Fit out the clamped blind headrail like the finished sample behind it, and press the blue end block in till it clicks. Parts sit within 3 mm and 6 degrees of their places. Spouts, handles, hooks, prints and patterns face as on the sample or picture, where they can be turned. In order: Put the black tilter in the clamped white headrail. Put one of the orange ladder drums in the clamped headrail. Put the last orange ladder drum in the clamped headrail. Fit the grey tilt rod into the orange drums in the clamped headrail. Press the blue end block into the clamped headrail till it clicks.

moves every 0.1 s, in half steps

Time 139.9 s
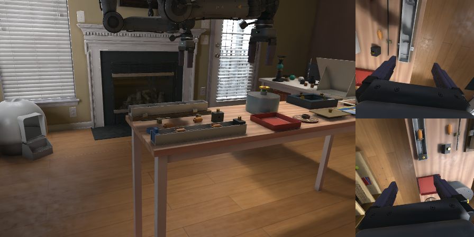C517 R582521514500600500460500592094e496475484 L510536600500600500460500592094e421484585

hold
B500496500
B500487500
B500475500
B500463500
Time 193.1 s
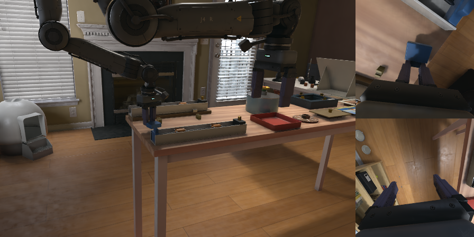C517 R561537419500600500460500592094e476491390 L471590517500600500425500434024e390501491

L493424511500530500500
L491438513500536500500
L491456513500536500500
L491470513500536502500
L491478513500538502500
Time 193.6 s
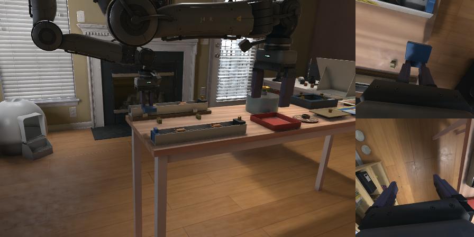C517 R561537419500600500460500592094e476491390 L468573521500600500407500463024e385501490

L491482513500538500500
L491486513498536500500
L491492513498536500500
L493494513500536500500
L491496513500536500500
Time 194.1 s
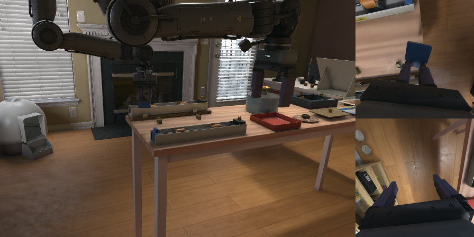C517 R561537419500600500460500592094e476491389 L466569525500600500400500498024e385501489

L491496515500536500500
L491498513500536500500
L491500513500536500500e503500514
L491500515502538500500
L490500517502538500500
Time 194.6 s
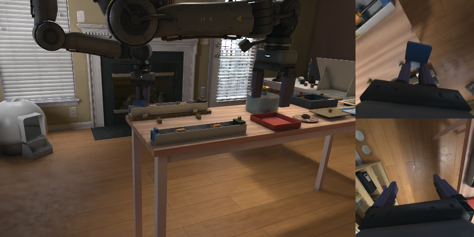C517 R561537419500600500460500592094e476491389 L463569529500600501405500533024e385501492

L489500515500536498500
L489500515502536496500
L488500519505536494500
L488500521506534495500
L488500523509532491500
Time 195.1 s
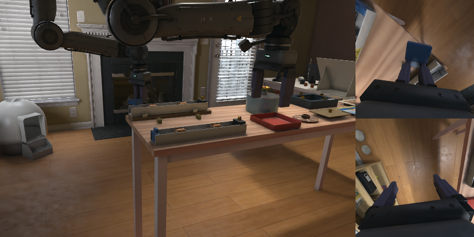C517 R561537419500600500460500592094e476491390 L460569534505600503422501563024e381500497

L490500523509532487500
L488500525511530485500
L488500525512526481500
L490498525514522479500
L490498525514518475500
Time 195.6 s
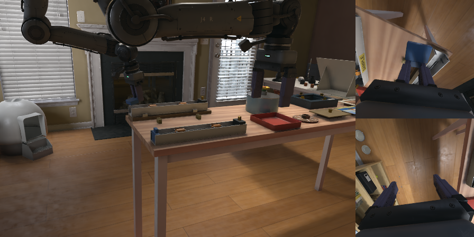C517 R561537419500600500460500592094e476491390 L457569540522597512442503582024e364494511

L492498525514514473500
L492496525515510471500
L492496523515506471500
L492496521515502469500e453472506
L494494522515500469500
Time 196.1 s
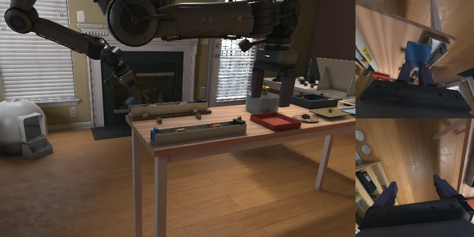C517 R561537419500600500460500592094e476491390 L455568547548585521451506587024e348485518

L494494522515500471500
L494496520515498471500
L494494518513498469500
L492494517513498471500
L492494519515500471500
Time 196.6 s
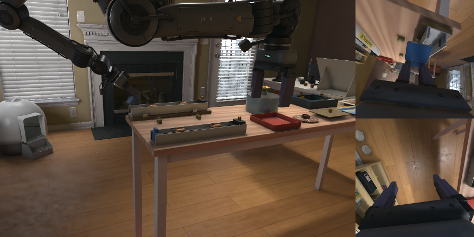C517 R561537419500600500460500592094e476491389 L453566552569565532452508587024e342482513

L494494520515500471500
L494494518515500471500
L492494517515502471500
L492494517515502471500
L492494517515502471500
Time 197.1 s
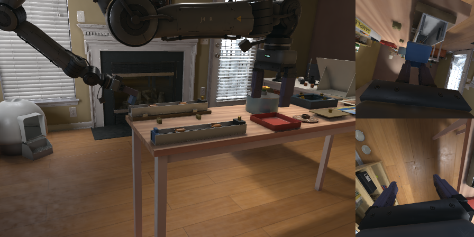C517 R561537419500600500460500592094e476491389 L451565557584539538455508589024e343485508

L493496515515504471500
L493502513514504475500
L495506512512504481500
L497510506
L500512502
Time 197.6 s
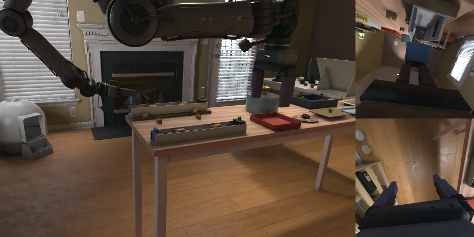C517 R561537419500600500460500592094e476491389 L450566561591518539460507591024e349489506

L500508500500500500500
L500504500
hold
hold
hold
L500506500
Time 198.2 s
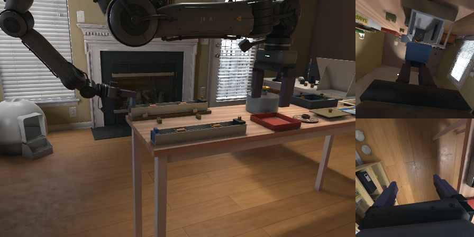C517 R561537419500600500460500592094e476491389 L450567561591518539460507591024e350489506

L498510500498500498500
L498508502
L497506506500500500500
L500510502508500503500
L505512494514500505500
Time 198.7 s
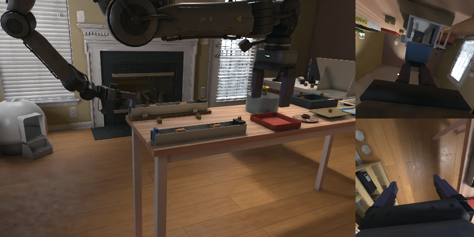C517 R561537419500600500460500592094e476491389 L449569561591517538460507591024e353491506

L506508497510500505500
L506504501
L502504502503500494500
L498504498505500488500
L494504497507500485500
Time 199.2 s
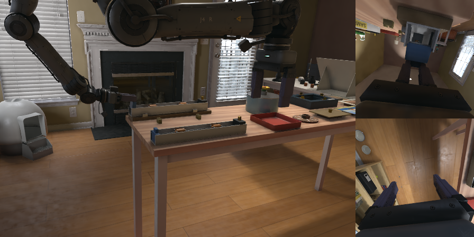C517 R561537419500600500460500592094e476491390 L450571560591514540460501592024e356493505

L492504497508500483500
L494502497505500488500
L498500498
L500500500
hold
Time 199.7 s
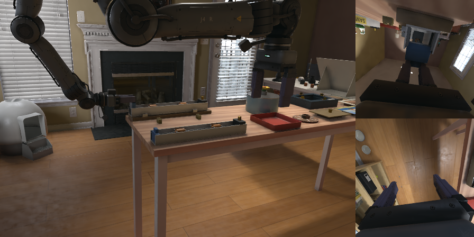C517 R561537419500600500460500592094e476491389 L448572560592504540460501592024e362495504

hold
hold
L498514500502500496500
L496528500503500492500
L498530498
L500528500
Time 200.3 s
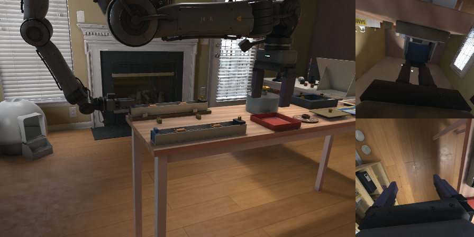C517 R561537419500600500460500592094e476491389 L448577559592500540460502592024e370497504

L498526500
L498522500
L498524498
hold
L498516500
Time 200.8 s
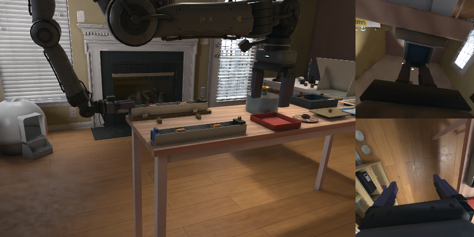C517 R561538419500600500460500592094e476491389 L448578559592497540461501592024e377498505

L500508500497498506510
L500506500497498506508
L500504502
hold
hold
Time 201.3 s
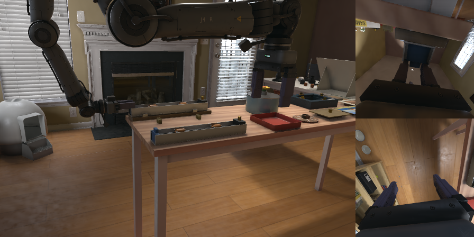C517 R561537419500600500460500592094e476491390 L448578559592498540460501592034e375498505

L500502500
hold
hold
hold
hold
L498498498
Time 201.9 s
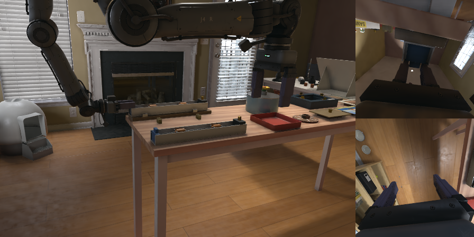C517 R561537419500600500460500592094e476491390 L448579560592500540460501592032e374498505

L492492495
L481480492
L469468487500502500538
L455454482
L452444480500500500500
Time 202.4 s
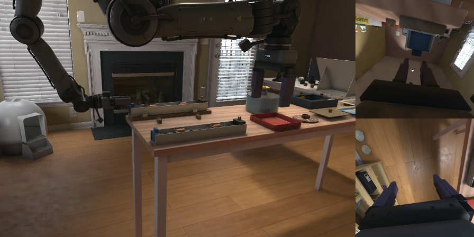C517 R561537419500600500460500592094e476491390 L441571557592500540460501592032e359494502

L460444480
L471452485
L484468495
L492484497
hold
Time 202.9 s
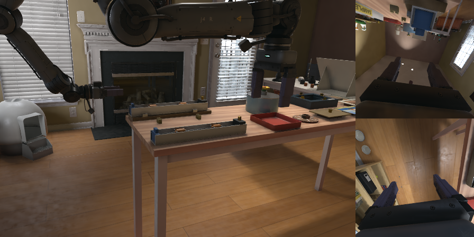C517 R561537419500600500460500592094e476491390 L434561554592500540460501592070e344487498

hold
hold
hold
hold
hold
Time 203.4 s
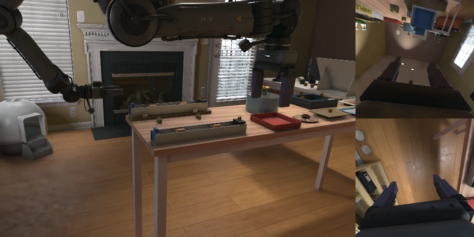C517 R561537419500600500460500592094e476491389 L434561553592500540460501592070e344487498

hold
hold
hold
hold
hold
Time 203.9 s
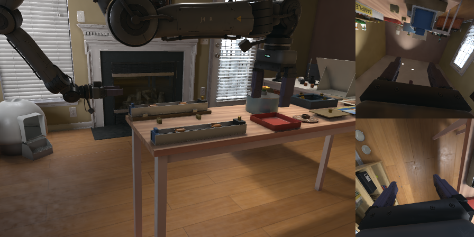C517 R561537419500600500460500592094e476491389 L434561553592500540460501592070e344487498

done
